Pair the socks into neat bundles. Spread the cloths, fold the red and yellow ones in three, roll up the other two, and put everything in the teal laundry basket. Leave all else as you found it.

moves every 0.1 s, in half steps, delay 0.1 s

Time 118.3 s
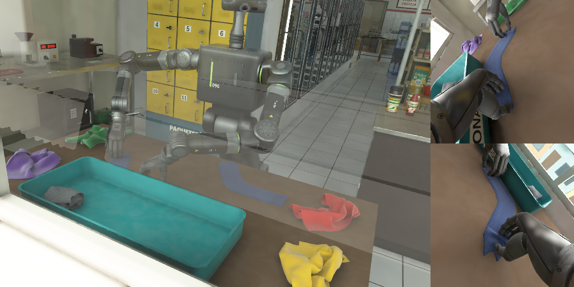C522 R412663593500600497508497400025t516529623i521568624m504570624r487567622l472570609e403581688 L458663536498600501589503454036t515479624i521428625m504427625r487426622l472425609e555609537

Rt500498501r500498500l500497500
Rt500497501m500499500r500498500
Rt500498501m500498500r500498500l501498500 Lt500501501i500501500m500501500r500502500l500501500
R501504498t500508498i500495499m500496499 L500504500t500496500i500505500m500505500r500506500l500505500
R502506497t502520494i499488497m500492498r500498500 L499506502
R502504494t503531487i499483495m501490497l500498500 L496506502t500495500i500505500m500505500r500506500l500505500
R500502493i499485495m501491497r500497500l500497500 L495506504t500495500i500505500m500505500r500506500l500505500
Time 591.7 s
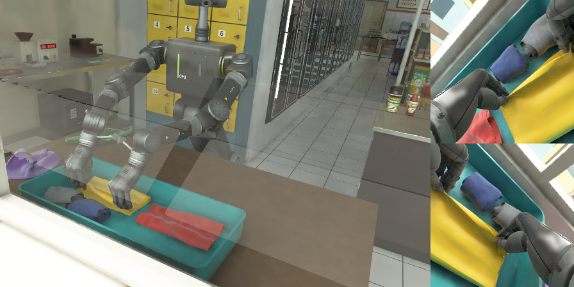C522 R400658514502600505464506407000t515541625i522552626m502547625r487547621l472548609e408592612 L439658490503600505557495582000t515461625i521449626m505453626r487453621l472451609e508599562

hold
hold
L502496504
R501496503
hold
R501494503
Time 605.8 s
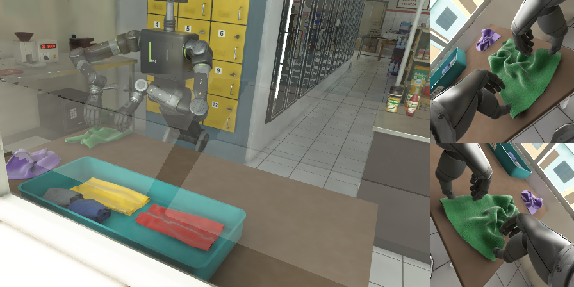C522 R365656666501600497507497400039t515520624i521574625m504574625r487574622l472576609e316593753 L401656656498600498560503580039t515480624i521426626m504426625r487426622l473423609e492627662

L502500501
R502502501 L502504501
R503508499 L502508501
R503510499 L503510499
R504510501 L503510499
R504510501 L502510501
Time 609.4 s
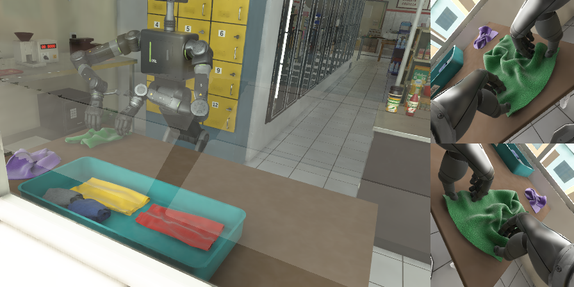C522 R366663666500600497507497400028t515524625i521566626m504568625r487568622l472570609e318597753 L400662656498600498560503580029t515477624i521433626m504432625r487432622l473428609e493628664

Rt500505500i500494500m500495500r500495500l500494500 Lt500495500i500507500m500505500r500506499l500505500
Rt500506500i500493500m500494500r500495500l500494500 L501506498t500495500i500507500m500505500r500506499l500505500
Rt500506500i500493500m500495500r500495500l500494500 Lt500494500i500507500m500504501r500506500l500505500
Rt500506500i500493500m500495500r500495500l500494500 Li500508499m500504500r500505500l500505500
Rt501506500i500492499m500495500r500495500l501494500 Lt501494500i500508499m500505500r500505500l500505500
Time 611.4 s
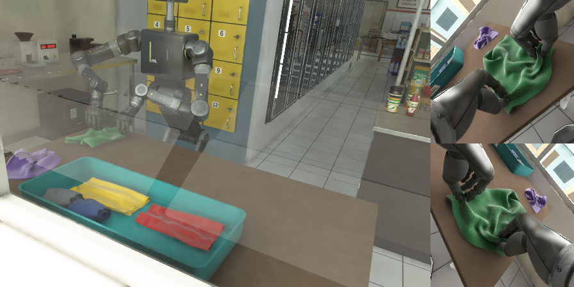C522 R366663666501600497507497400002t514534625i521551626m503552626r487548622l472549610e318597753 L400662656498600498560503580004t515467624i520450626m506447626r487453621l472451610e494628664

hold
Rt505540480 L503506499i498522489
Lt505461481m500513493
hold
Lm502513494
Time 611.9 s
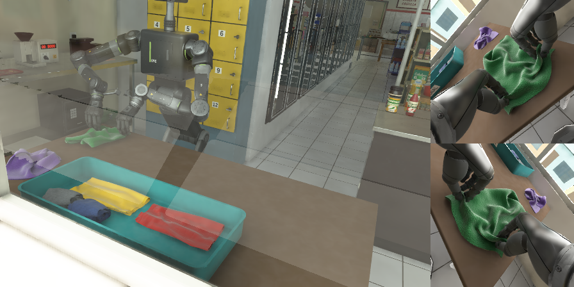C522 R366663666500600497507497400002t515534625i521551626m508552626r487548622l472549610e318597753 L400662656498600498560503580003t515467625i521450625m503447626r487453621l472451610e494628664

Lt505461481
hold
Lm502513494
hold
hold
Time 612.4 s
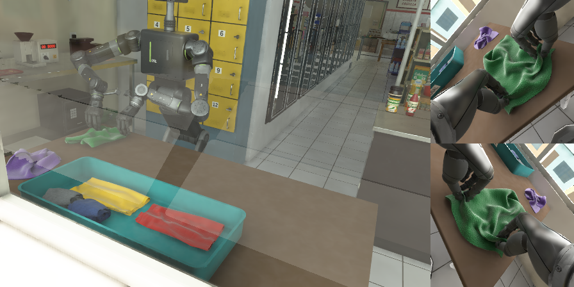C522 R366663666500600497507497400002t515534625i521551626m508552626r487548622l472549610e318597753 L400662656498600498560503580003t515467625i521450625m504448626r487453621l472451610e494628664

hold
R501494498500502500500 L503496495500502500500
R502480497500506500500 L503482488
R501462491499510502500 L505464479500502500500
R502448489497512501500 L505450475499504502500
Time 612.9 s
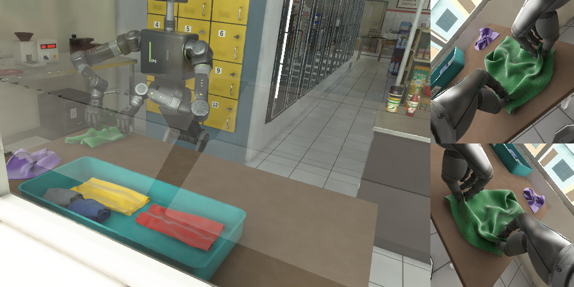C522 R366661665500600497505497400002t515534625i521551626m508552626r487548622l472549610e318597753 L401660655498600497561503579002t515467625i521450625m507449626r487453621l472451610e494628663

R502440489497514501500 L505442475
R501440491497514501500 L507442476497504501500
R502440489497514501500 L507440476497504501500
R504444491498512499500 L507444476499504502500e502472472
R504448491500512500500 L506450477499504502500
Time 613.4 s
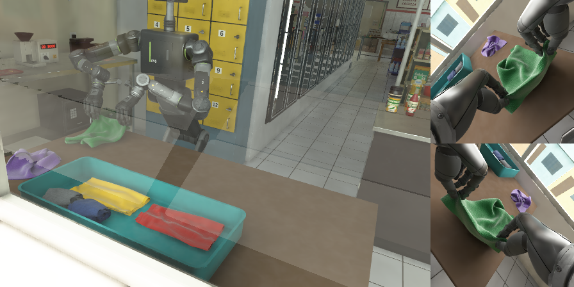C522 R366646662499600494492494400002t515534625i521551626m508552626r487548622l472549610e317594750 L402645648497600496563505577002t515467625i521450625m507449627r487453621l472451610e494623657

R503452492499510502500e498482482 L505454479499504502500
R502464494499508502500e497484486 L505466486
R501476498 L504476491500502500500
R501486498500502500500 L503486495
hold
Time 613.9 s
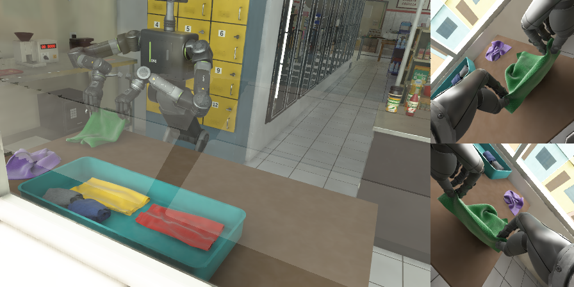C522 R366636660499600494485494401002t515534625i521551626m508552626r487548622l472549610e317590747 L403636643496600495565506576002t515466625i521450626m507449627r487453621l472451610e494617653

R502498501
hold
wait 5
R499482497497502501500 L499482497497500501500
R498462492 L498462489496500502500
R495440482494502501500 L495440479495502504500
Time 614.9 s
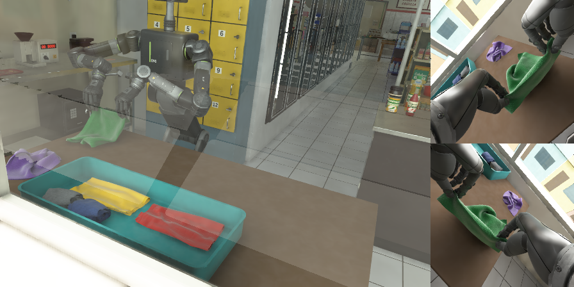C522 R366634660499600493484493402002t515534625i521551626m508552626r487548622l472549610e317590746 L402634643496600494565507576002t515466625i521450626m507448627r487453621l472451610e494617652

R494426474493502500500 L493426471495502504500
R494422469493504500500 L492422468494502506500
R494422467492504502500 L492422466494500506500
R492426466493504503500e501466469 L494426462494500506500
R493426464493504503500e502464468 L492428461494502506500
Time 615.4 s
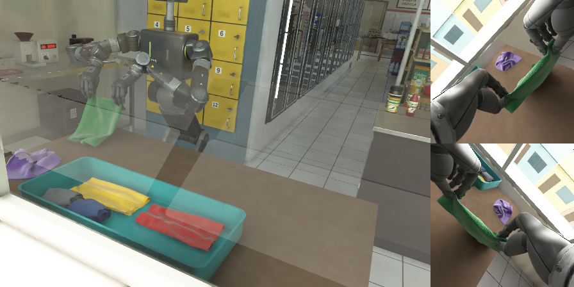C522 R364616652498599487482486403002t514535625i521551626m508553627r487548622l472549610e316584741 L400615634491599490565513575002t515466624i521450626m507448627r487453621l472451610e489610646

R494430459492504502500 L492432458494502506500
R495434458492504502500 L491434456494500506500
R493440457493504500500 L493438454494500506500
R493442457492504502500 L494442452494502506500e495462482
R493446454492502502500 L495446451494500506500
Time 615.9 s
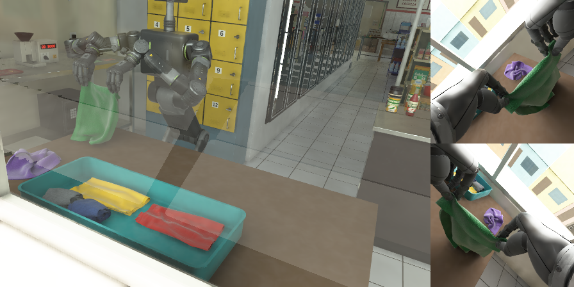C522 R361599641496598481478481404002t514535625i521551626m508553627r487548622l472549610e318576733 L397599622487598485565520573002t516466624i521450626m507448627r487453621l472451610e486601641

R493448449492500502500 L494448448494500506500
R494450445492500502500 L494452445494500506500
R492452444492502502500 L493454442494500506500
R494452441491502503500 L493454439494500506500
R495454436491500503500e524474461 L493454435493500507500
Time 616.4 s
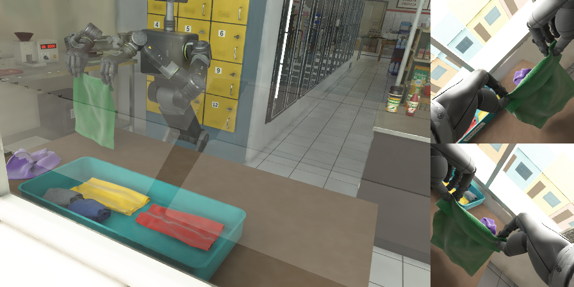C522 R359586626494597474477474406002t514535625i521551626m508553627r487548622l472549610e322571724 L395586607483596480564526572002t516466624i521450626m507448627r487453621l472451610e484592638

R496458435492500502500 L494458433493500507500
R494460433492502502500 L495458429494500506500
R494462431491502503500 L495462429494500506500
R493464428491500503500 L494466426491500506500
R495472432492500502500 L495472432492500504500
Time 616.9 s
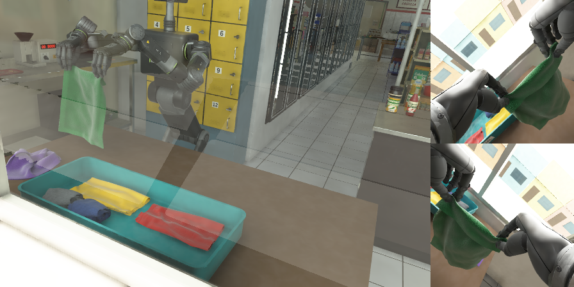C522 R357576607492594468478467408002t514535625i521551626m508553627r487548622l472549610e330565713 L393576588478594475563533570002t516466624i521449626m507448627r487453621l472451610e481585636

R497476440492500502500 L497476440495500504500
R497480454 L497480454495500504500
R497486469494502501500 L499486470
R497492486 L500492486
L499496497499500502500
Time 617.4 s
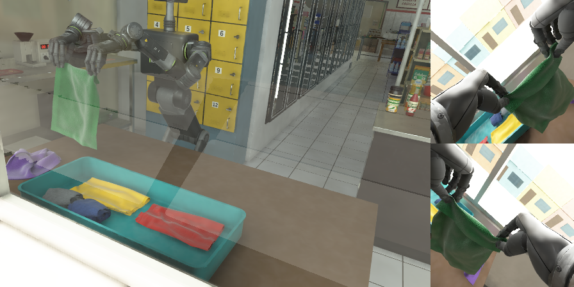C522 R356572594491593464477463410002t514535625i521551626m508553627r487548622l472549610e339562704 L392572575475593472562537569002t516466624i521449626m507448627r487453621l472451610e477580635

hold
hold
R501500503
hold
hold
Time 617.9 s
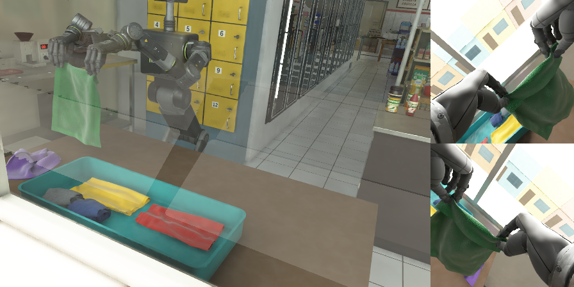C522 R356572594491593463477462410002t514535625i521551626m508553627r487548622l472549610e339562704 L391572575475593472562538569002t516466624i521449626m507448627r487453621l472451610e477579635

L501496506
hold
hold
hold
hold
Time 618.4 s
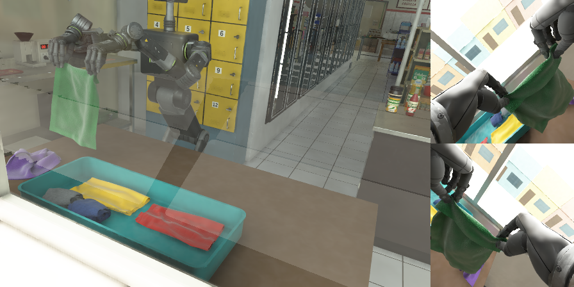C522 R356572594491593463477462410002t514535625i521551626m508553627r487548622l472549610e339562704 L391571575475593472562538569002t516466624i521449626m507448627r487453621l472451610e477580635

hold
hold
hold
hold
hold
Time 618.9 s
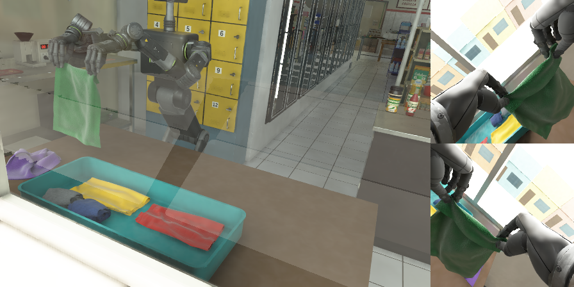C522 R356572594491593463477462410002t514535625i521551626m508553627r487548622l472549610e339562704 L391571575475593472562538569002t516466624i521449626m507448627r487453621l472451610e477580635

hold
hold
hold
hold
hold
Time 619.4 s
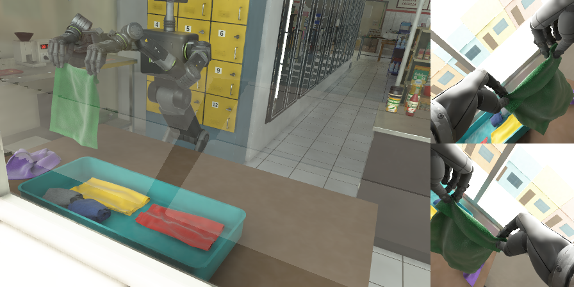C522 R356572594491593463477462410002t514535625i521551626m508553627r487548622l472549610e339562704 L391571575475593472562538569002t516466624i521449626m507448627r487453621l472451610e477580635

L501498503
hold
hold
hold
hold
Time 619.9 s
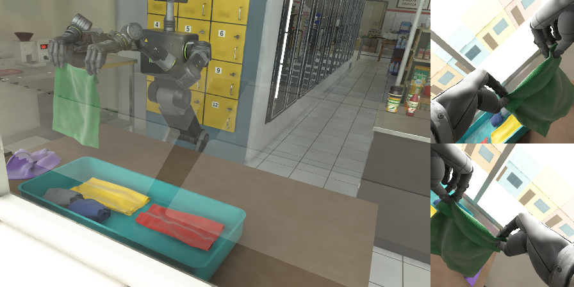C522 R356572594491593463477462410002t514535625i521551626m508553627r487548622l472549610e339562704 L391572575475593472562538569002t516466624i521449626m507448627r487453621l472451610e477580635

hold
hold
hold
hold
hold
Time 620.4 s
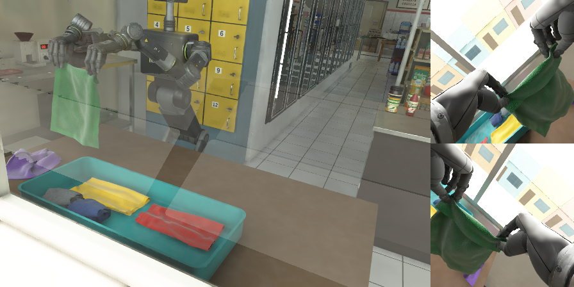C522 R356572594491593463477462410002t514535625i521551626m508553627r487548622l472549610e339562704 L391572575475593472562538569002t516466624i521449626m507448627r487453621l472451610e477580635

hold
hold
hold
hold
hold
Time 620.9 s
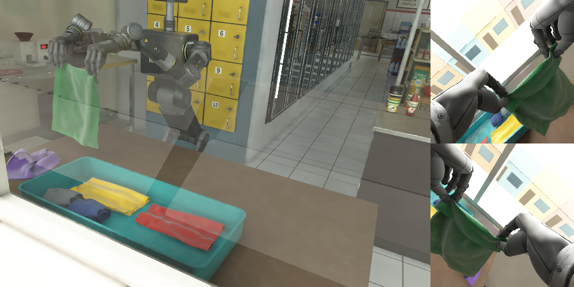C522 R356572594491593463477462410002t514535625i521551626m508553627r487548622l472549610e339562704 L391572575475593472562538569002t516466624i521449626m507448627r487453621l472451610e477580635

hold
hold
hold
hold
hold
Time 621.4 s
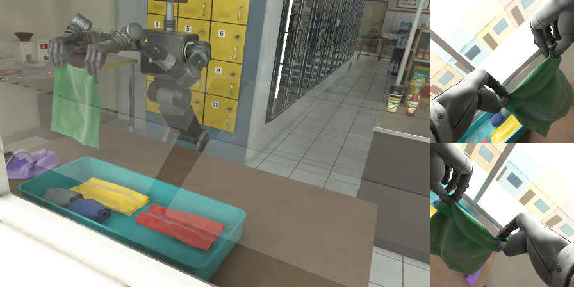C522 R356572594491593463477462410002t514535625i521551626m508553627r487548622l472549610e339562704 L391572575475593472562538569002t516466624i521449626m507448627r487453621l472451610e477580635

R499510504 L499512504
R499526504503498499500 L499528504501500498500
R497546508e491516506 L498546506
R496556509503500499500e489522509 L497554508503498499500e508526506
R498558513504500498500 L497560512504498498500
R500556514504498498500 L499556516502500497500
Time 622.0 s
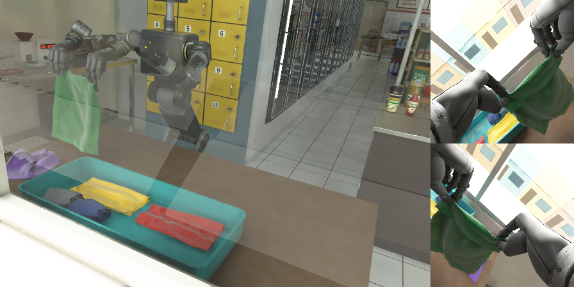C522 R355581595491593465478464409002t514535625i521551626m508553627r487548622l472549610e337566705 L391581576476593473562536570002t516466624i521449626m507448627r487453621l472451610e479585636

R500554522506498499500 L500556522505502496500
R503552528507500500500 L502552526505500496500
R507548536508500498500 L505548535506500494500
R509546544508500498500 L509546544506500494500
R512544549508500498500 L512544549506500494500
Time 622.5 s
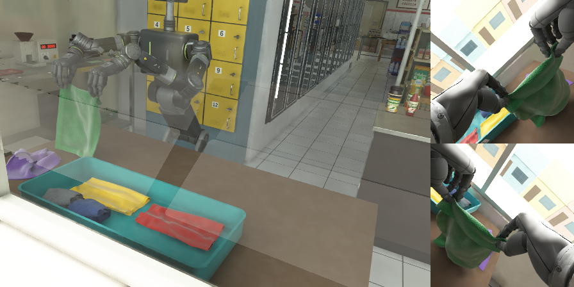C522 R356595600493595470478469407002t514535625i521551626m508553627r487548622l472549610e334573709 L391595581479595477563531571002t516466624i521449626m507448627r487453621l472451610e482592638

R512542549508500498500 L514542551506500494500
R514544548507500497500 L512544549506500494500
R512544547507500497500e484518523 L512544547506500494500
R513544545508500498500e484516523 L513544545506500494500
R516544544508500498500e488518521 L516542544506500494500
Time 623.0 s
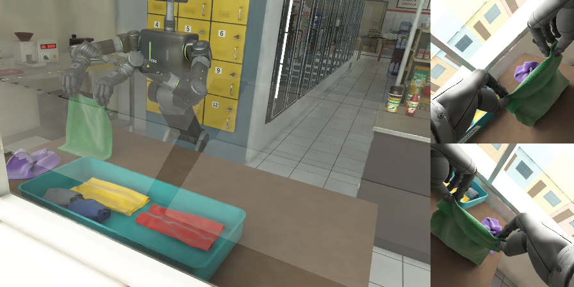C522 R359607613494597476477476406002t514535625i521551626m508553627r487548622l472549610e329580716 L395608594484597482564524573002t516466624i521450626m507448627r487453621l472451610e487600641

R516544544508500498500 L516544544506502494500
R516540544507500497500 L514540543505502496500
R515544546507500497500 L515544546506500494500
R516544544508498498500 L516544547506500494500e519518511
R516542544508500498500 L517542546506500494500
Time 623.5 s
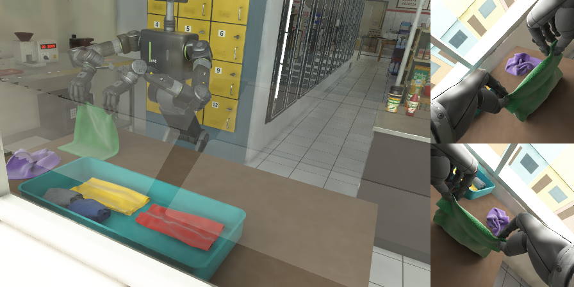C522 R363619624496598483477482404002t514535625i521551626m508553627r487548622l472549610e326585722 L399619605488598487565518574002t515466624i521450626m507448627r487453621l472451610e492607645

R519540544508500498500 L519540544506500494500
R519540547506500499500 L517542546506500494500
R519540547506500499500 L517540546505500496500
R520542545507500497500e495514518 L517540546505500496500
R520542545507500497500 L519542547505500496500
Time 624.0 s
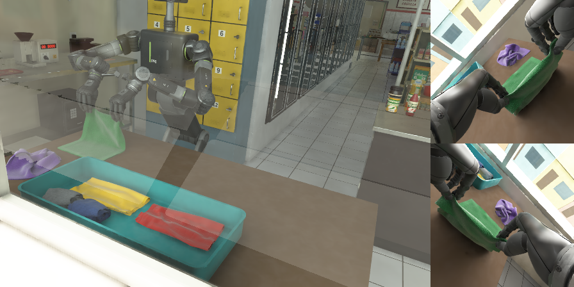C522 R368631636498599489477488403002t514535625i521551626m508553627r487548622l472549610e325591727 L403631617492599491566512574002t515466624i521450626m507448627r487453621l472451610e497613649

R520542545506500499500 L520542545503500495500
R520542545506500499500 L520542545503500495500
R520542545506500499500 L520542545505500496500
R520540545506500499500 L522542546505500496500
R524540547506498499500 L524540547
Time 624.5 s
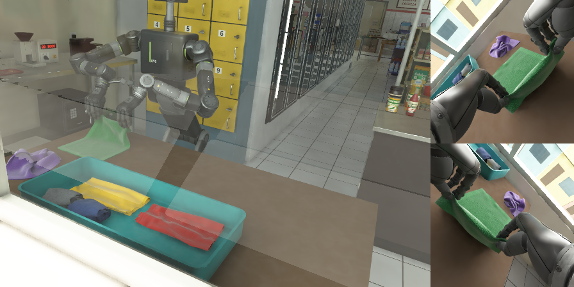C522 R373642647499600494476494403002t514535625i521551626m508553626r487548622l472549610e325596732 L409642628496600495566507575002t515466624i521450626m507448627r487453621l472451610e503618654

R524538547506500499500 L524536547505500496500
R524532547506500499500 L522532549
R526528551506500499500e500512517 L524528550505502496500
R527524557e500512517 L528524555
R528518555503500499500 L528518555502500497500
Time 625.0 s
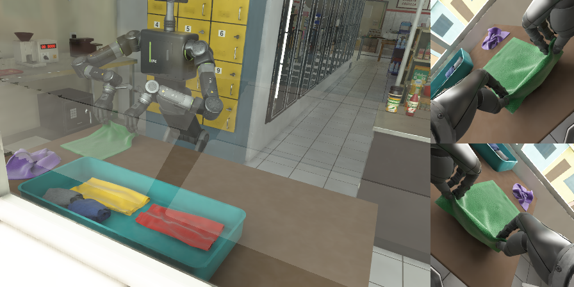C522 R379652660500600498477498403002t514534625i521551626m508552626r487548622l472549610e325602737 L415652641499600499567502575002t515466624i521450626m507448627r487453621l472451610e509623660

R518524534 L517524536
R504528508500500500500 L504528508499500502500
R495530489497500501500 L495530489e507500504
R493526486 L493526486499500502500e503500499
R495514489 L495514489
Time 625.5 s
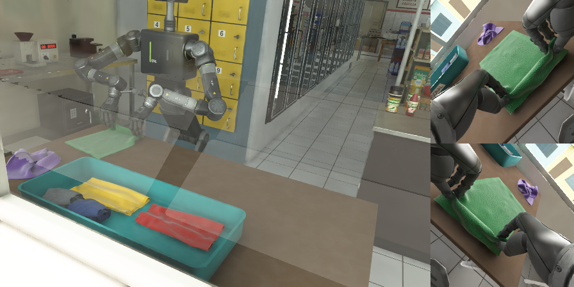C522 R382659666500600499476499403002t514534625i521551626m508552626r487548622l472549610e326606741 L418659647499600499567502575002t515466624i521450626m507448627r487453621l472451610e513625665

hold
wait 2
L500500500
hold
hold
R498498499
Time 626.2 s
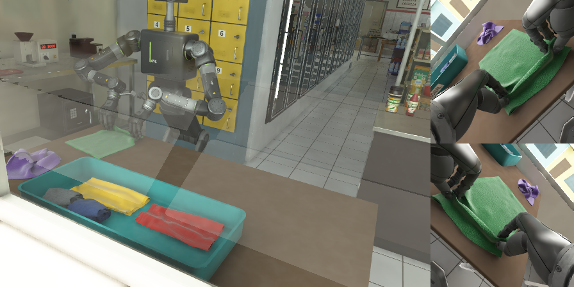C522 R382660665500600498476498403002t514534625i521551626m508552626r487548622l472549610e327606741 L417661646498600498567502575002t515466624i521450626m507448627r487453621l472451610e513625665

hold
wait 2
R499500502
R499502502
hold
R500502500 L500502500
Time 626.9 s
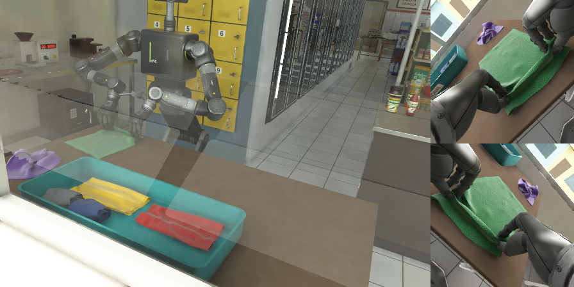C522 R381661665500600498476498403002t514534625i521551626m508552626r487548622l472549610e326606741 L417661646498600498567502575002t515466624i521450626m507448627r487453621l472451610e513625665

R500502500
R502504501 L500500500
hold
R500502500 L500500500
hold
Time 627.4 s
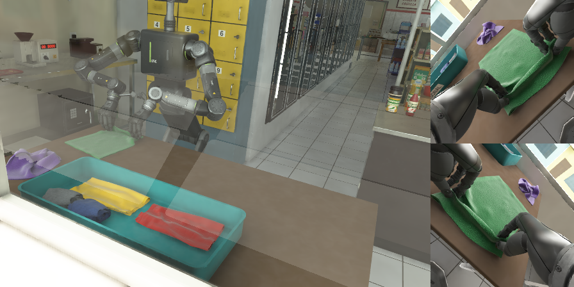C522 R382662665500600498476498403002t514534625i521551626m508552626r487548622l472549610e327607741 L417661646498600498567502575002t515466624i521450626m507448627r487453621l472451610e513625665

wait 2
R499500502t505535484i498482491m497490494r500502500l499502500 L502500501t504466484i498518491m498510494r500497501l500497500
R499500504t502514495i500500499m497503498r500511501l497511501 L502500504t501485494i500501498m498496498r500491501l498487502
R501500506t501488500i500521501m498520500r498528502l498523501 L504500505t500510500i500480501m498483500r499478501l499474501
R503500507t501480500i500527500m499524500r499526500l500524500 L504500505t500521500i500477500m500480499r500470501l500476500
R503500507t501475500i499524498m499520499r501518499l502517499 L504500505t500524501i499479499m500483499r501479499l501486499
R503498507t500487499i500511498m499509499r502507498l501509499 L504498505t500513500i500487499m500483498l502492498
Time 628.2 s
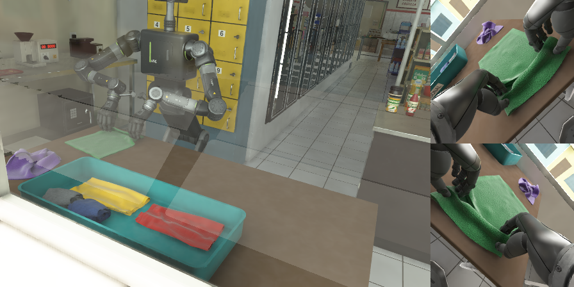C522 R382662666500600498476498403027t515527625i521568627m505569626r486571624l470570611e327607741 L418661647498600499566502575024t515473624i521434626m504434626r486432623l471428611e514625665

R503498507t500496500l502506499 L506498506t500505500i500495500m500492500r501497499l501495499
R503498507t500501500i500499500 L506498506m500497500l501496499
R503500507 L504498505t499500500m500501501r500499500
R503500507t500501500 L504498505t500499500
R502502508 L504500505m500501500
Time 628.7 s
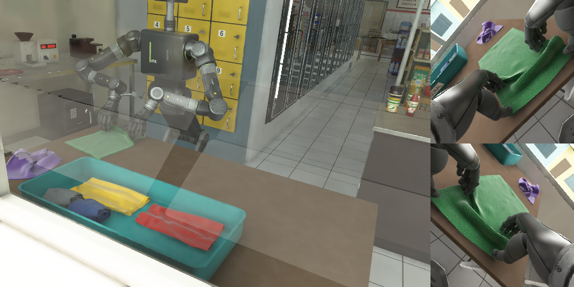C522 R382662667500600498476498403048t515515624i521578625m504578625r488578622l473581609e326607742 L419661648498600498567502575050t515486624i521422626m504421625r488421621l472420609e515625666

R502502508 L504500505
R503502507 L503500507
R503502507 L504500508
R503502507 L506500506
R501502506 L504500505
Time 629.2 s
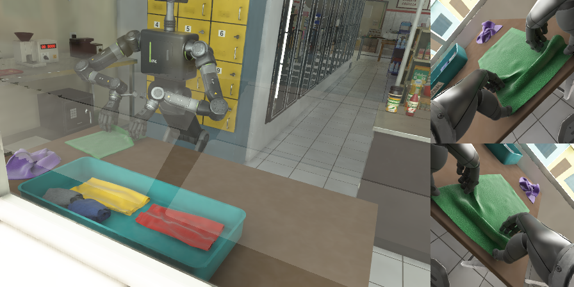C522 R383663669500600498476498403048t515516624i521578625m504579625r488578622l473581609e327608743 L420661649498600498567502575048t515485624i521422626m504422625r488421621l472419609e516625666

R500502507 L504500505
R502502508 L504500505
Rt499498500 L504500505
hold
R501500503t499498501 L502502501
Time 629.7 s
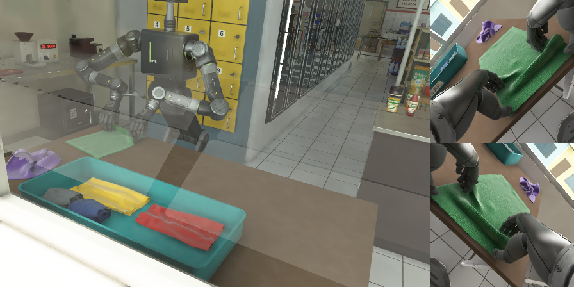C522 R383663670500600498476498403047t515516624i521578625m504579625r488578622l473581609e326608744 L421661651498600498567502575048t515485624i521422626m504422625r488421621l472419609e517625667

hold
Rm501499501 L500500500
R499502502 Lt499500500
Rt499498500
R498502499t499492500i500505501m500505500r500506500l500505500
R497502498t499485499i500511500m500513499r500511500l500510500 Lm499500501
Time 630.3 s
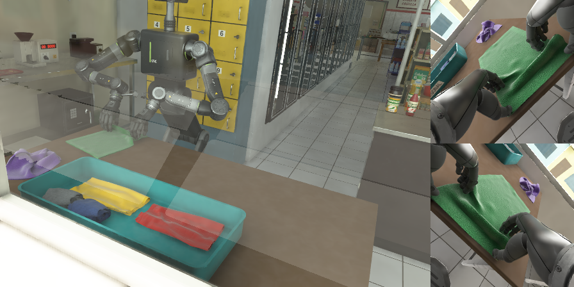C522 R383663670500600498476498403048t515516625i521578625m505578626r488579622l473581609e326608744 L421662651498600498567502575048t515484624i521422626m504422625r488421621l472419609e517625667

R498502496t500477498i500515500m500520499r500515500l500513498
R496502495t500478497i500513500m500520498r500512500l500510497
R496500495t499483497m500515498
R497500493 Lt498501501
R499500494t499499500m500502500 Lm501500500
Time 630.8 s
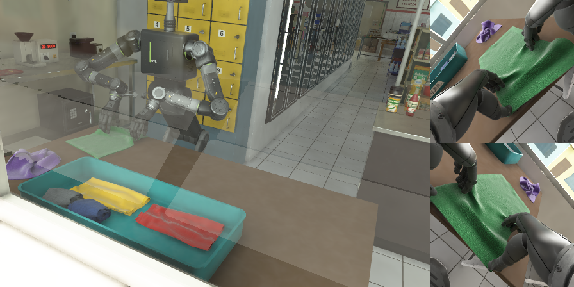C522 R383663669500600498476498403096t515488622i521596626m504603624r488596622l473596606e327608744 L421662651498600498567502575048t515484624i521422626m503422626r488421621l472419609e517625667

R500498493t500512503i500498500m500497501r500497500l500498501
R497500493t500521504i500494501m500493502
R497500493t501527503i500490501m500491502 Lm500500499
R497502493t501523501i500491501m500492501l500498501 Lt500500499
R499502494t501513500i500495500r500498500l500498501
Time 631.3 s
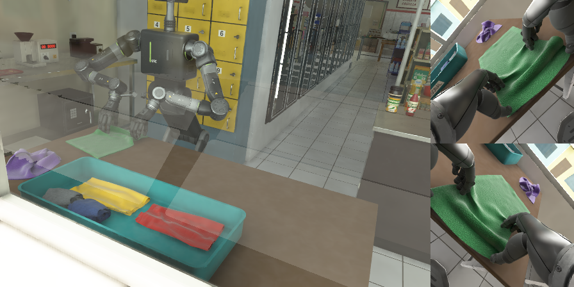C522 R382663668500600498477498403070t515508626i521589626m504597626r488593622l473595607e327608743 L421661651498600498567502575048t514485625i521422626m504422625r488421621l472419609e517625667

R499502494t501504499m500496499r500495500l500496502
R499502494497500501500t500500499i500498499m500496500r500493500l500494502
R498502496t500499499i500497499m500495500r500492500l500493501 Lt501500500
Rm500495500r500493500l500493500
Ri500498500r500494500l500495500
